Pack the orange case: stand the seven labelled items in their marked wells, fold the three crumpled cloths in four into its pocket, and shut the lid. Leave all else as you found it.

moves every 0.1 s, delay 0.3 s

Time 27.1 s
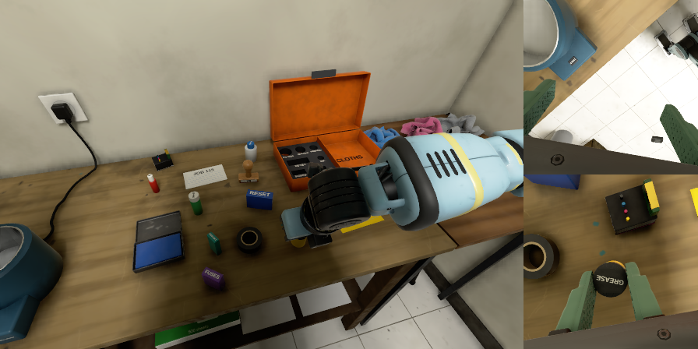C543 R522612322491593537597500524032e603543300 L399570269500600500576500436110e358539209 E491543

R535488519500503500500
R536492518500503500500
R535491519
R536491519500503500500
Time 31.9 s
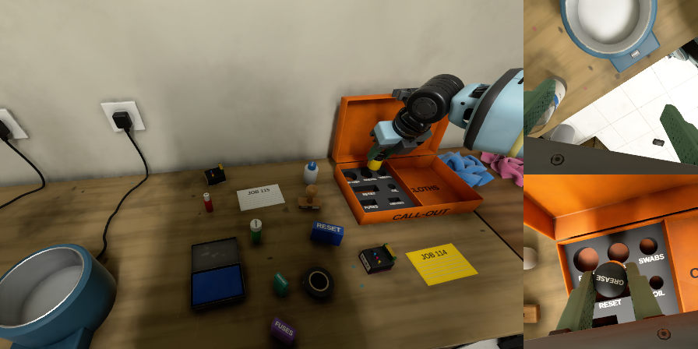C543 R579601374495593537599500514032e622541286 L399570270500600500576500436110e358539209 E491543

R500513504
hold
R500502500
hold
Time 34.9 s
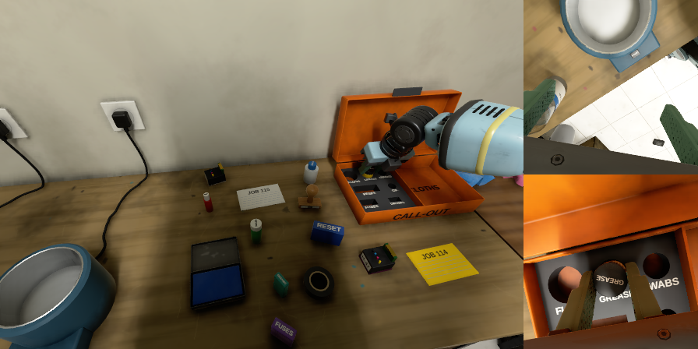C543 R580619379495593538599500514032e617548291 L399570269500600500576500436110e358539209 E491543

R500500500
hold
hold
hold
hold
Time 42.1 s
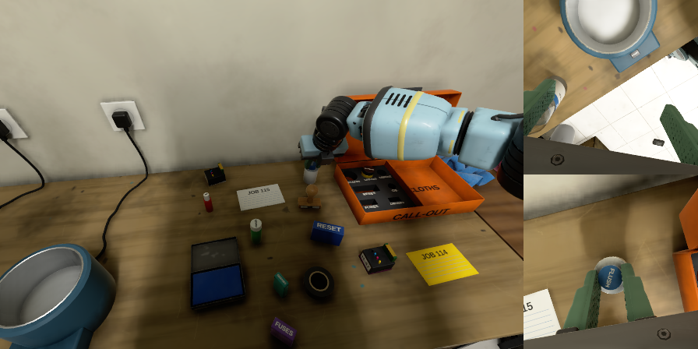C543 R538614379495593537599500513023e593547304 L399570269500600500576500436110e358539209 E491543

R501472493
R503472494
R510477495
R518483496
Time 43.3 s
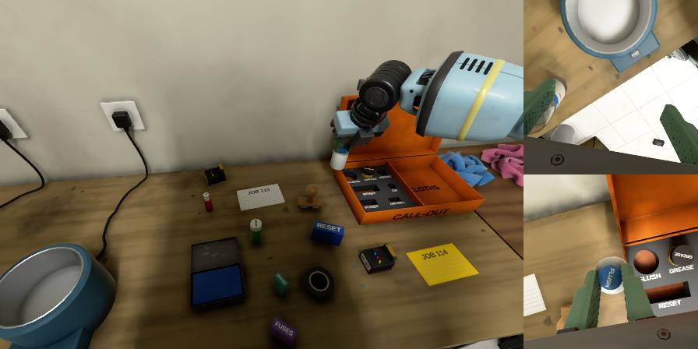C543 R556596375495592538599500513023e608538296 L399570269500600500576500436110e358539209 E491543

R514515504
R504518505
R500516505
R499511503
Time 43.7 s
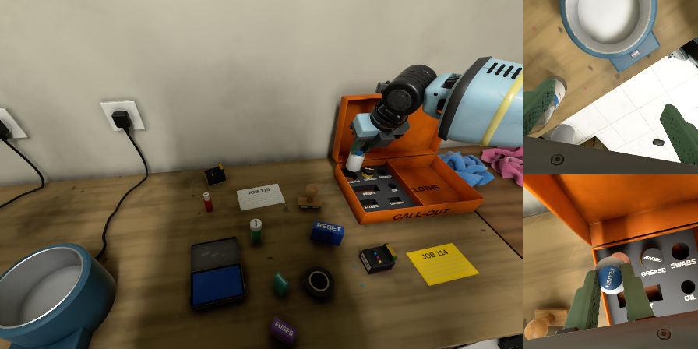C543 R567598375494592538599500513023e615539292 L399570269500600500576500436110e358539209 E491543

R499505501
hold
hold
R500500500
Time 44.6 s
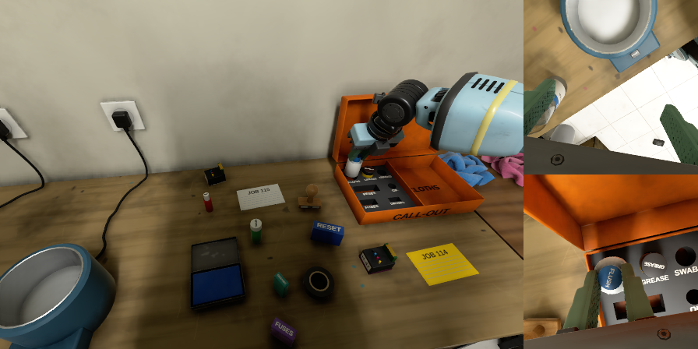C543 R567605377495592538599500513023e614542293 L399570269500600500576500436110e358539209 E491543

R500502499
R500503500
R500505500
R500505500
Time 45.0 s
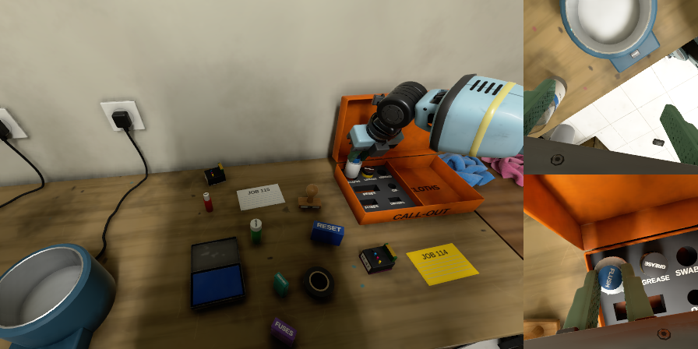C543 R567606377494592538599500513023e614543293 L399570269500600500576500436110e358539209 E491543

R500504500
R500504500
R500504500
R500504500
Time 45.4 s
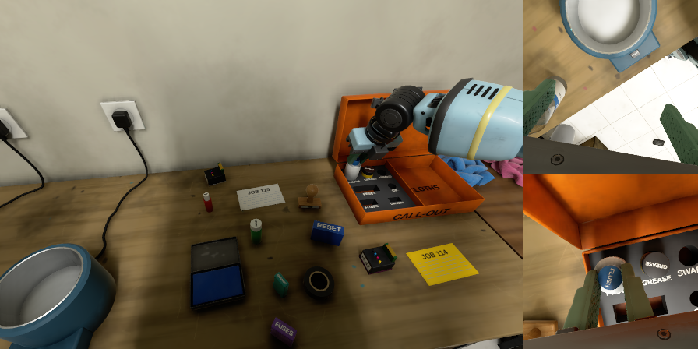C543 R567608377495593538599500513023e613543293 L399570269500600500576500436110e358539209 E491543

R500505500
R500505500
R500505500
R500504500
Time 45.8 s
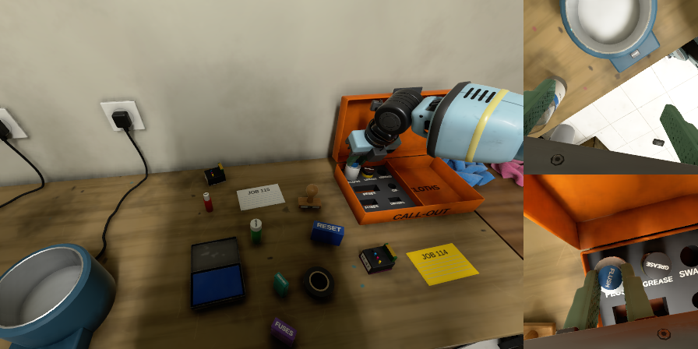C543 R567610377495592538599500513023e613544293 L399570269500600500576500436110e358539209 E491543

R500504499
R500504499
R500505500
R500505500
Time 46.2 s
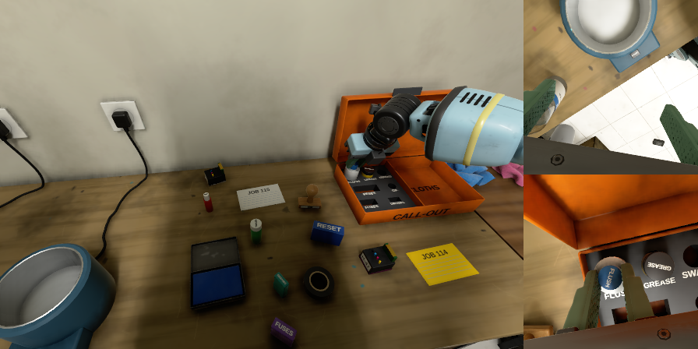C543 R567612377495592538599500513023e613545293 L399570269500600500576500436110e358539209 E491543

R500500500
hold
hold
hold
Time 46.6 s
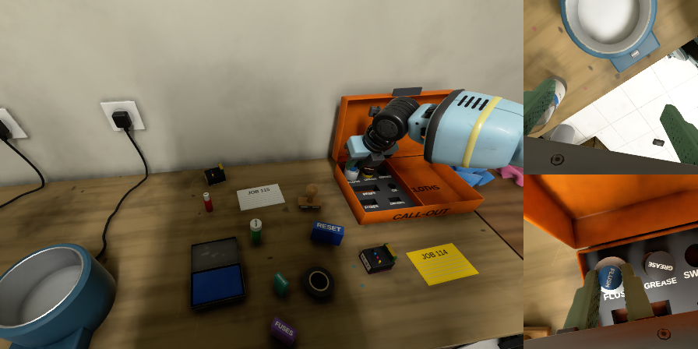C543 R567613377495592538599500513023e613546294 L399570269500600500576500436110e358539209 E491543

hold
hold
R500500500500500500513
hold
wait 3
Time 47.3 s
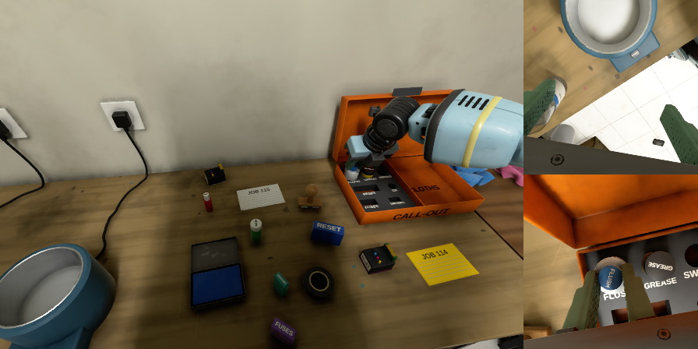C543 R567613377495592538599500513031e613546293 L399570269500600500576500436110e358539209 E491543

hold
R500490498
R499479496
R496469492500499500500
R491467487
R481475481499498500500
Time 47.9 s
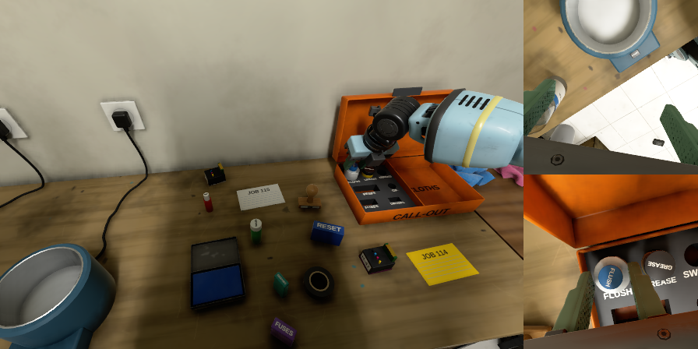C543 R567612377495593538599500513036e613545293 L399570269500600500576500436110e358539209 E491543

R470488476499497500514e499491500
R464496474500496500500e496491502
R464499474500496500500
R464500474500496500500
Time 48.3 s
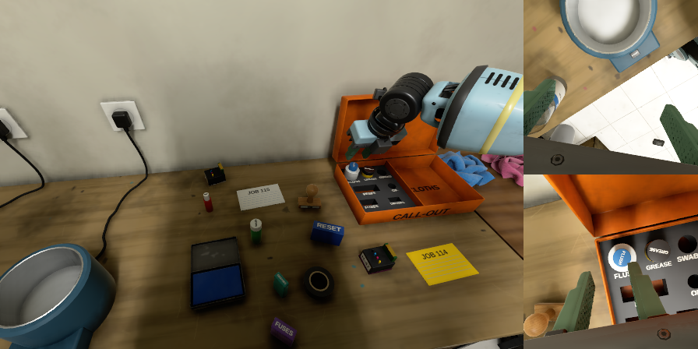C543 R563599371494593537599500515036e616541291 L399570269500600500576500436110e358539209 E491543

R463501473499496500500
R463500474499496500500
R464500474499496500500e487497508
R464500473500496501500e484496509
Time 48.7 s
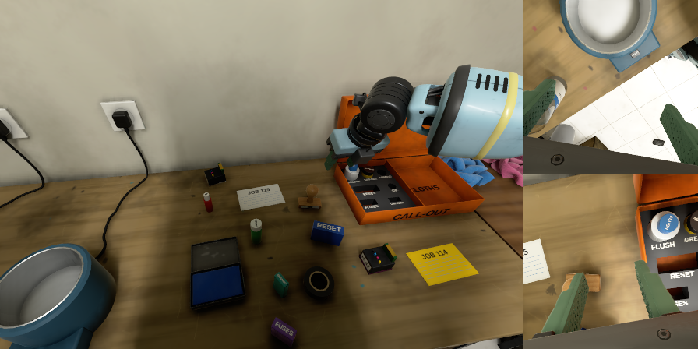C543 R547598360492592537598500521050e614538293 L399570269500600500576500436110e358539209 E491543

R464500473500496501500e483495509
R464500474500496500500e480495510
R463499474500496500500
R463501474499496500500
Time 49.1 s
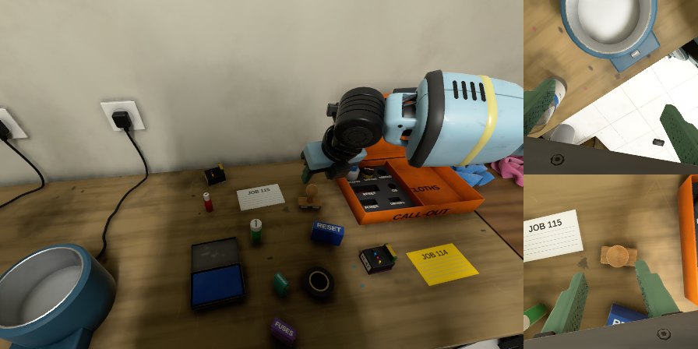C543 R531598348490593536596500527050e608537296 L399570269500600500576500436110e358539209 E491543

R464501474499496500500
R464500474500496500500e471497510
R465502475500497500500e471496509
R472511481500497500500
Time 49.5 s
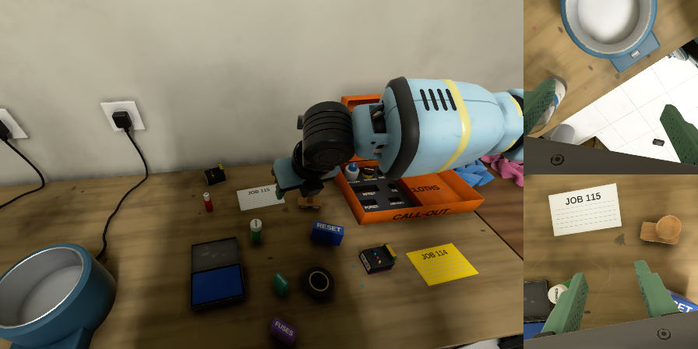C543 R515598336488593535595500532050e598536301 L399570269500600500576500436110e358539209 E491543

R480519489
R488521495
R494516499
R498509500
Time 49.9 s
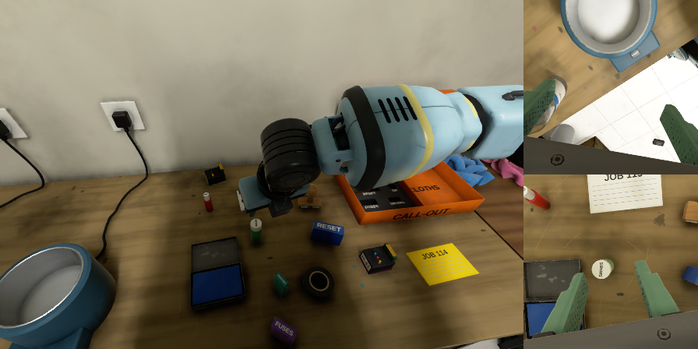C543 R501600326486593535593500537050e586536305 L399570269500600500576500436110e358539209 E491543

R499502500
hold
hold
R501503501
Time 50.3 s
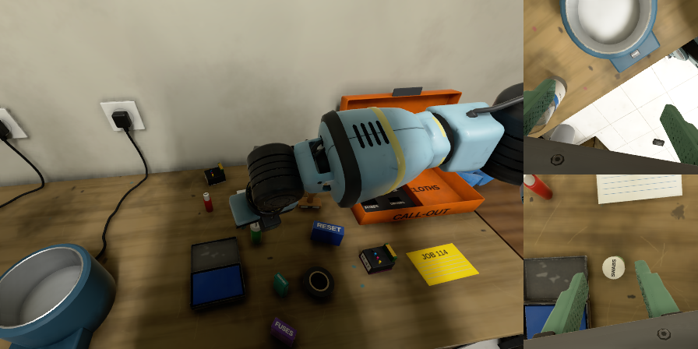C543 R498607325486593535593500537050e582540306 L399570269500600500576500436110e358539209 E491543

R501507503
R501510504
R500512504
R500514503
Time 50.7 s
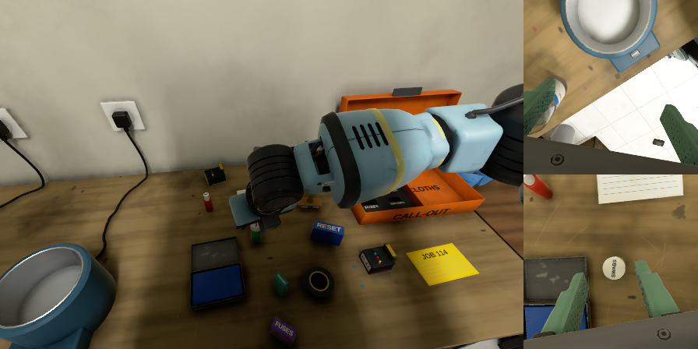C543 R498608325486593535593500537050e582540306 L399570269500600500576500436110e358539209 E491543

R500514503e497504501
R500510502e498502500
R500505501
hold
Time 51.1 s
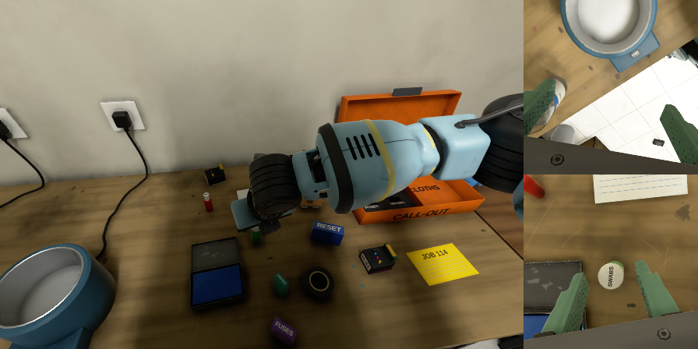C543 R498613327486593535593500537050e581543307 L399570269500600500576500436110e358539209 E491543

R500503499
hold
R500500500
R500500500499500500497
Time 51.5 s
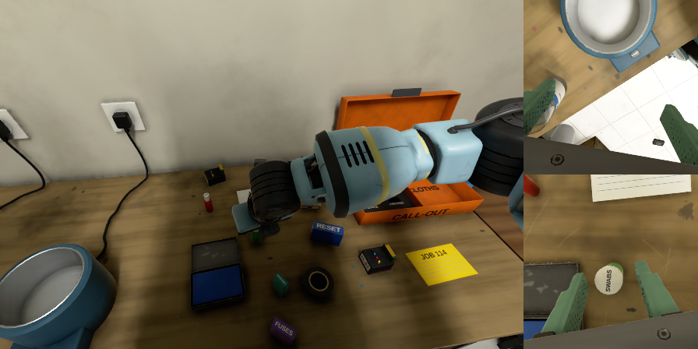C543 R498616327486593535593500537050e581545307 L399571270500600500576500436110e358539209 E491543

hold
hold
R500500500500499500497
hold
R500500500500500500497
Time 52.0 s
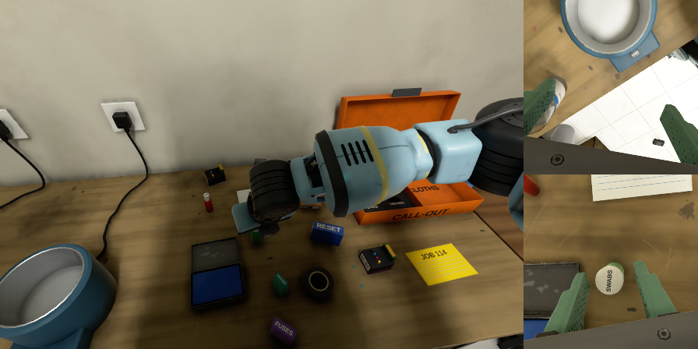C543 R498616327486593534593500537047e581545307 L399570270500600500576500436110e358539209 E491543

hold
R500500500501500500497
hold
R500500500500500500497
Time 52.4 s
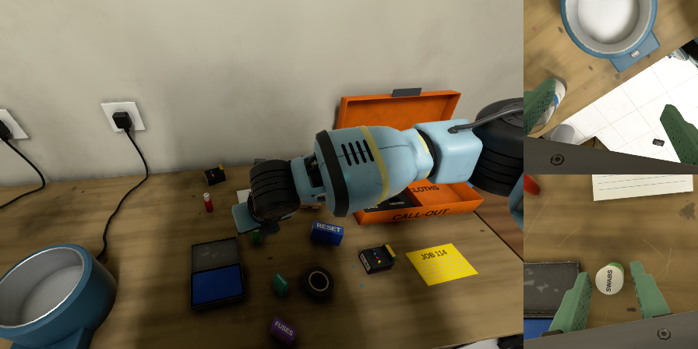C543 R498616327486593534593500538041e581545307 L399570270500600500576500436110e358539209 E491543

hold
R500500500500500500497
hold
R500500500500500500497
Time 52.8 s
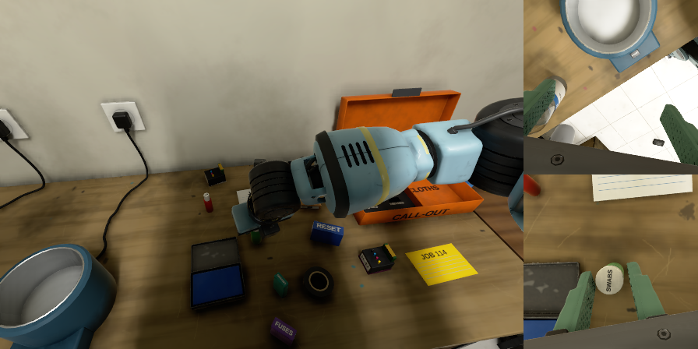C543 R498616327486593535593500538035e581545307 L399570270500600500576500436110e358539209 E491543

hold
R500500500500500500497
hold
R500500500500500500497
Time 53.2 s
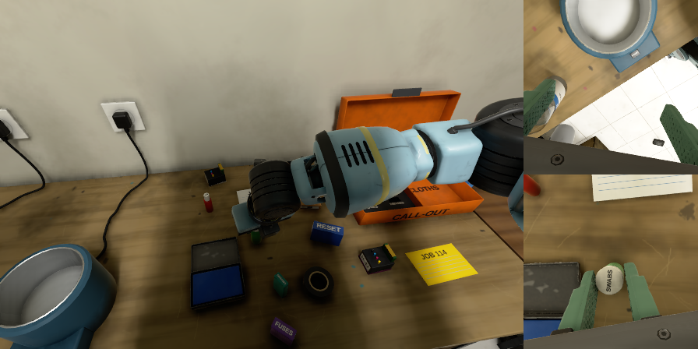C543 R498616327486593535593500538029e581545307 L399570270500600500576500436110e358539209 E491543

hold
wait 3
R501490501
R501480501
R501470502
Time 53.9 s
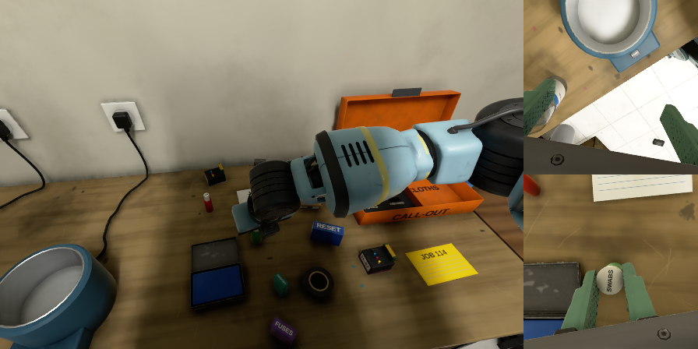C543 R497616327486593535593500538025e581545307 L399570270500600500576500436110e358539209 E491543

R502465502
R504462504500501500500e505478497
R508464506e510477495
R518473511500501500500
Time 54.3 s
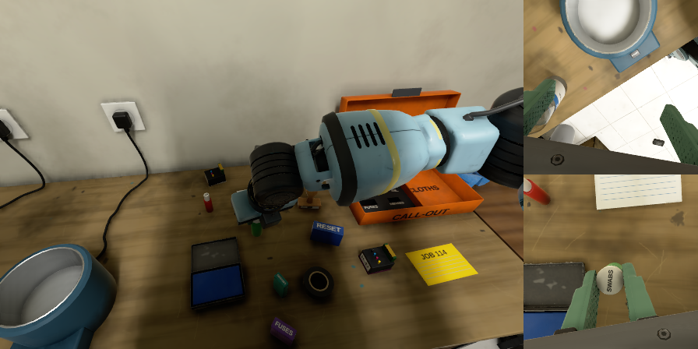C543 R498606328486593535593500538025e582541306 L399570270500600500576500436110e358539209 E491543

R529483516500502500500
R535497517499503499500
R535498519500503500500
R536500519500503500500
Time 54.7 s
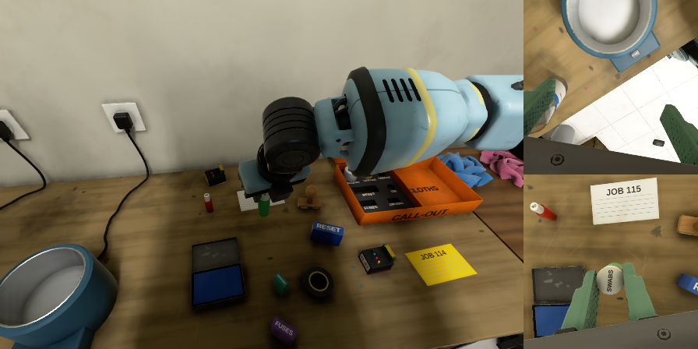C543 R504594332486593535593500537025e587533305 L399571270500600500576500436110e358539210 E491543

R536500519500503500500e526502489
R536500519500503500500e525501488
R536500518500503500500e523502488
R535499519501503500500e521502488
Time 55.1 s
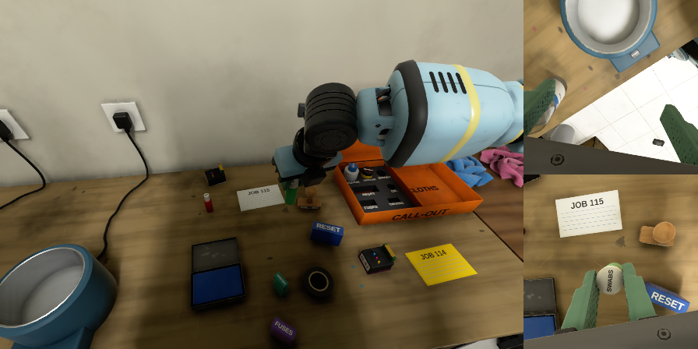C543 R519593340488593535595500532025e600534300 L399571270500600500576500436110e358539209 E491543

R536501519500503499500e520502488
R536500518500502499500
R536500518500502500500
R536500518500503500500
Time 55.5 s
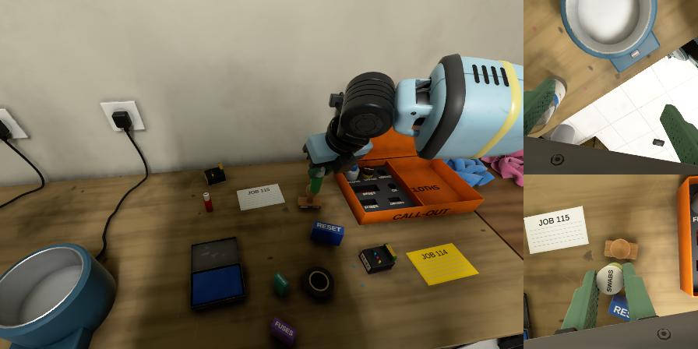C543 R535592348489593536596500528025e610535295 L399570269500600500576500436110e358539209 E491543

R536500519501503500500
R535500519501503500500
R536500519500503500500
R536500519500503499500e508500493
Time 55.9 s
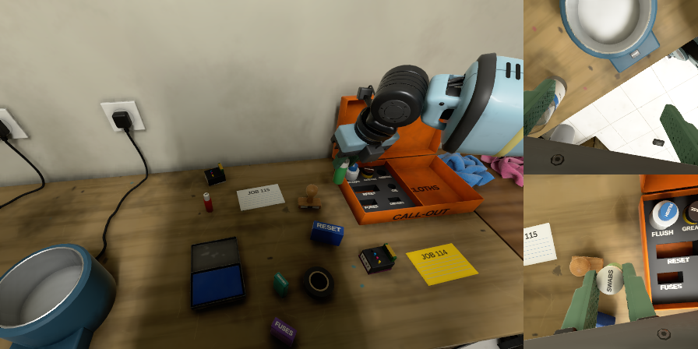C543 R551592356491593536597500525025e617536290 L399570269500600500576500436110e358539209 E491543

R536500518500503499500e506500495
R536500518500503500500e505501496
R536500518500503500500e505502495
R536498519501503500500e504501496
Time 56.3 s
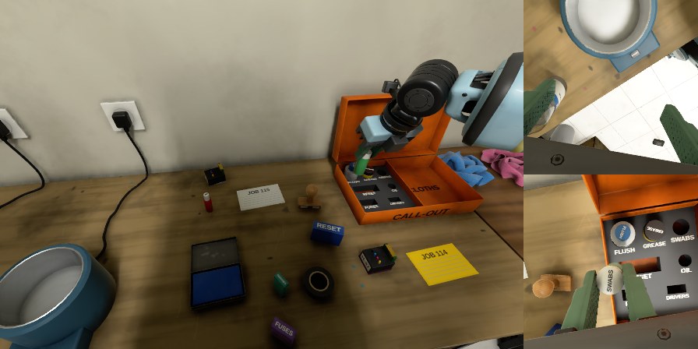C543 R566592364493593536598500521025e622538286 L399570269500600500576500436110e358539209 E491543

R535502519500503499500
R533509518500502499500
R527515517500502500500
R518522513
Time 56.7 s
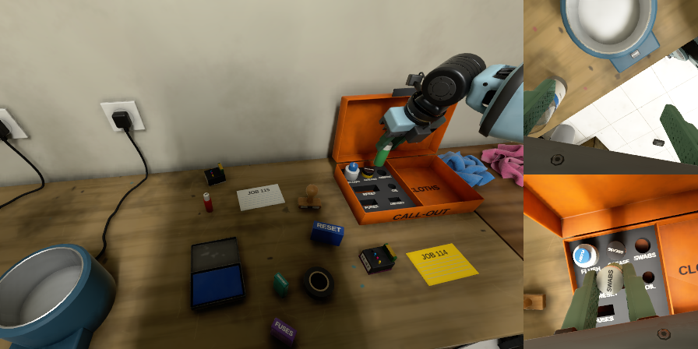C543 R582591372494593537599500516025e624538284 L399570269500600500576500436110e358539209 E491543

R507525509
R502522506
R501516504
hold
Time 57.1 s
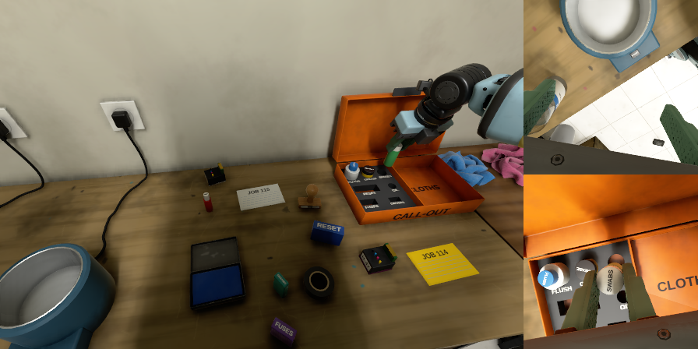C543 R592599378494593536599500514025e622542286 L399570269500600500576500436110e358539209 E491543

R500502500
hold
hold
hold
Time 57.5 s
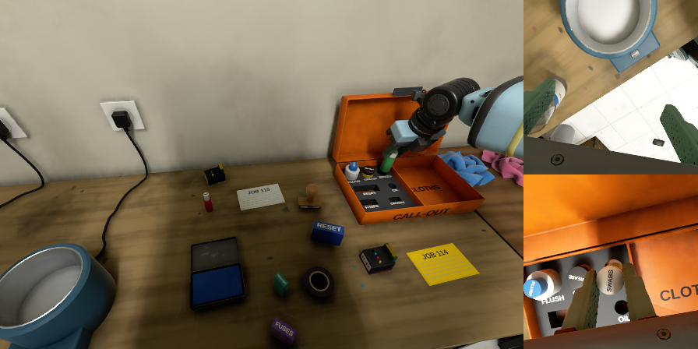C543 R592604380494593536599500514025e621545287 L399570269500600500576500436110e358539209 E491543

R500502501
R499503502
R499504502
R499503501
R500503500
R500503500
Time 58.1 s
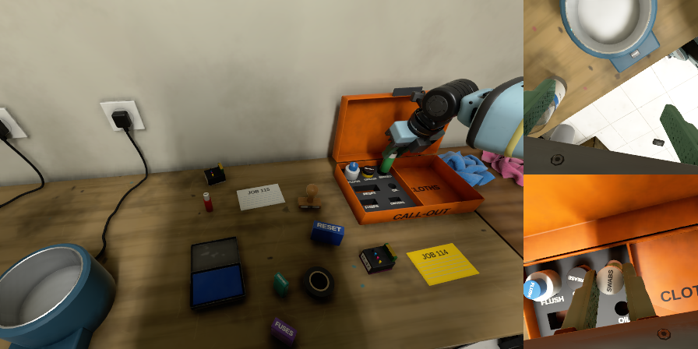C543 R592605380495593536599500514025e621545287 L399570269500600500576500436110e358539209 E491543

R500503500
R500504500
R500505500
R500505500
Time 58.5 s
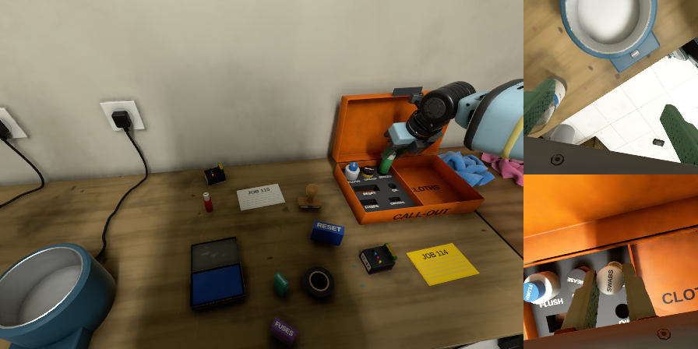C543 R592607381495593536599500514025e620546288 L399570269500600500576500436110e358539209 E491543

R500504500e499499501
R500504500e499499501
R499504500e500499499
R500506499
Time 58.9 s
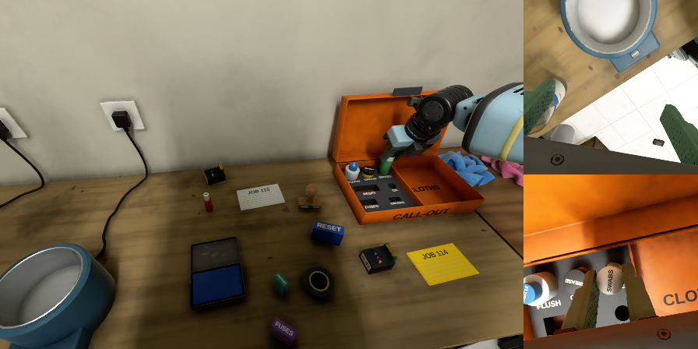C543 R592609381495593536599500514025e620547288 L399570269500600500576500436110e358539209 E491543

R500505500
R500504500
R500504500
R500504500
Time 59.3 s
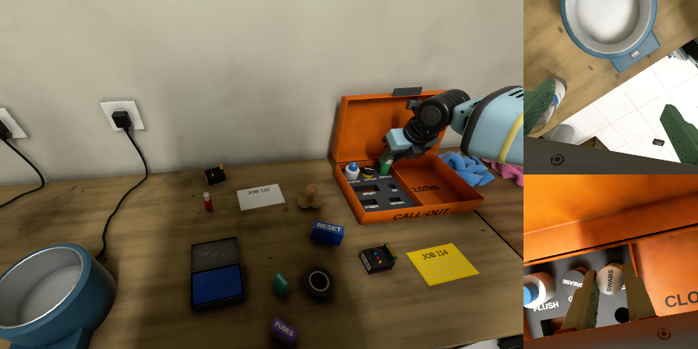C543 R592611381495593536599500514025e620546288 L399570269500600500576500436110e358539209 E491543

R500505500
R500505500
R500505500
R500504500
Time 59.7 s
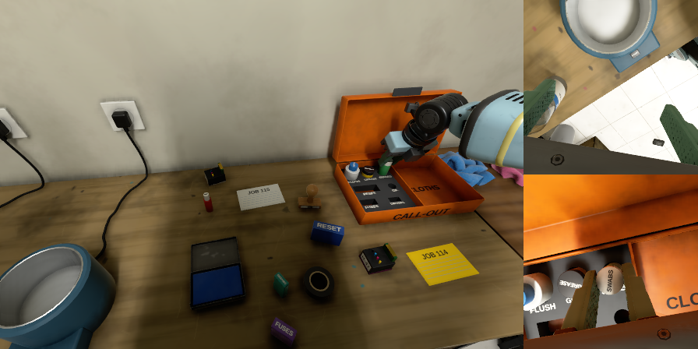C543 R592613381495593536599500514025e620547288 L399570269500600500576500436110e358539209 E491543

R500500500
hold
hold
hold
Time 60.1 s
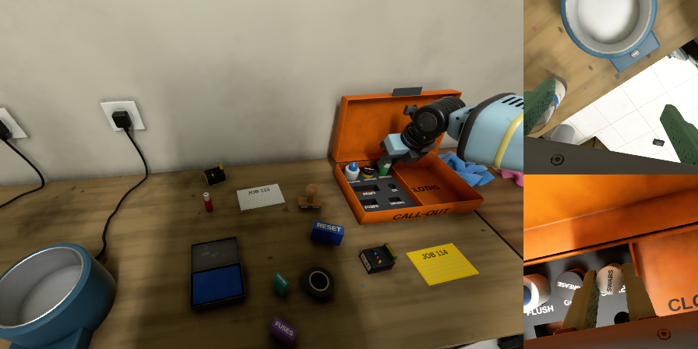C543 R592614381495593536599500514025e620548288 L399570269500600500576500436110e358539209 E491543

hold
hold
R500500500500500500512
hold
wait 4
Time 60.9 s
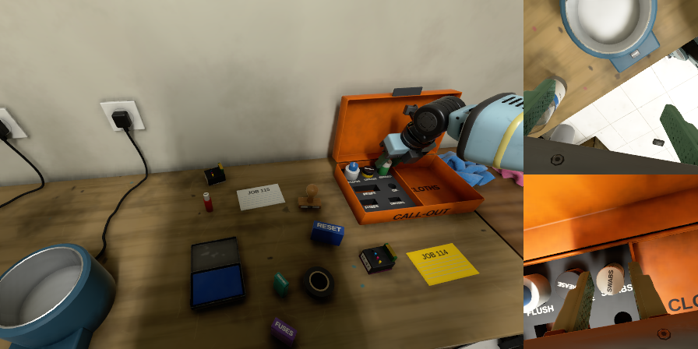C543 R592614381495593536599500514037e620548288 L399570269500600500576500436110e358539209 E491543

R500490498
R500478496
R496467493
R490465491500499500500
R476473490500497500500
R463486489500497500500e496490503
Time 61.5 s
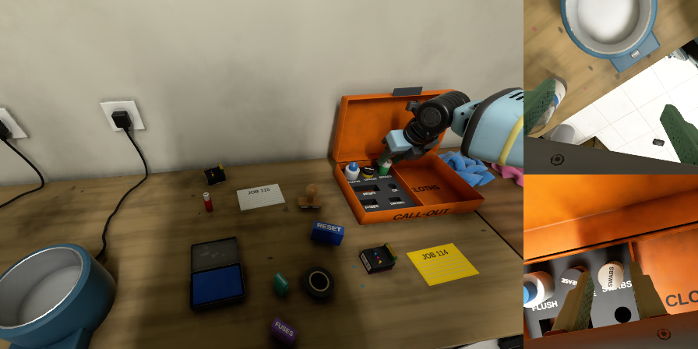C543 R592610380495593536599500514037e621546287 L399570269500600500576500436110e358539209 E491543

R456495489500497500500e491493508
R454499490500496500503e489496509
R454501490500496500500e487499511
R454500490500495500500e485496511
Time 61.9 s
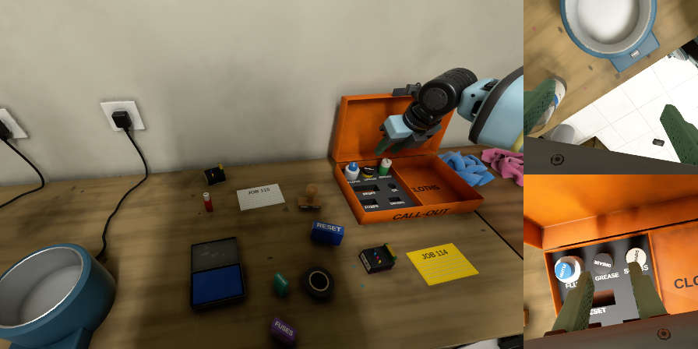C543 R582598375494593537599500517037e622542286 L399570269500600500576500436110e358539209 E491543

R455501489499495500500
R455499490500496501500
R455504489500496500500
R454499490500496500500e479498513
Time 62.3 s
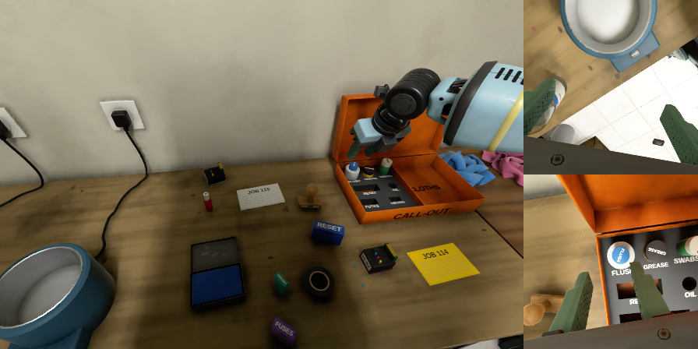C543 R562598371492593536597499523040e616540291 L399570269500600500576500436110e358539209 E491543

R454500490500496500500e477497513
R455500490500496500500e476497512
R455499490500495501500e474497512
R455501490500495500500e471497512
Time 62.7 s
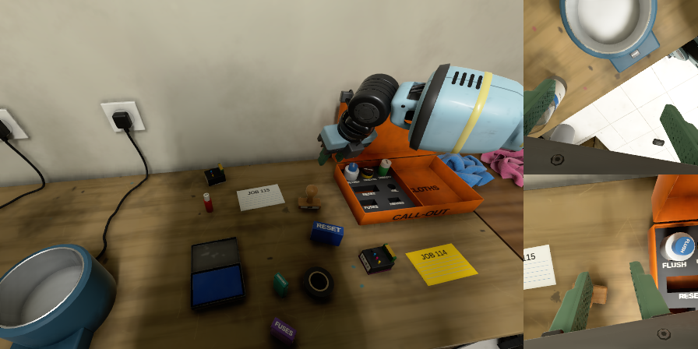C543 R542599366490593536596500529040e607540297 L399570269500600500576500436110e358539209 E491543

R455501490500496500500
R455499490500496500500
R455501489500496500500
R455500490500496501500e466499508
